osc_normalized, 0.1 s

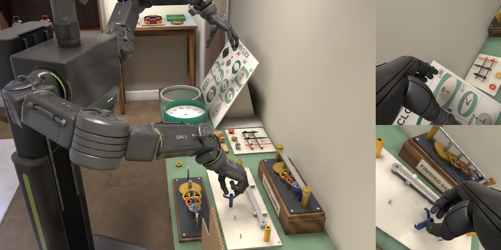R 537 -52 62, 0 0 -100, 91 42 0, 14, tips 13 26 105, 19 53 105, 6 52 105, -8 34 55, -18 33 50. L 380 424 313, 0 0 -100, -100 0 0, 81, tips 13 10 103, 18 -89 104, 3 -90 105, -11 -90 102, -24 -88 86. Base. Camera 674 -824 694, -28 83 -48, 95 32 0

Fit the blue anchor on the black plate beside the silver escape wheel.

[0.000, 0.000, 0.000, 0.000, 0.000, 0.000, 0.86, 0.001, 0.015, 0.000, 0.000, -0.011, 0.000, 0.000, -0.016, 0.001, 0.000, 0.000, 0.000, 0.000, 0.000, 0.000, 0.000, 0.000, 0.000, 0.000, 0.000, 0.000, -1.00, 0.000, 0.000, 0.000, 0.000, 0.000, 0.000, 0.000, 0.000, 0.000, 0.000, 0.000, 0.000, 0.000, 0.000, 0.000, 0.000, 0.000, 0.000]
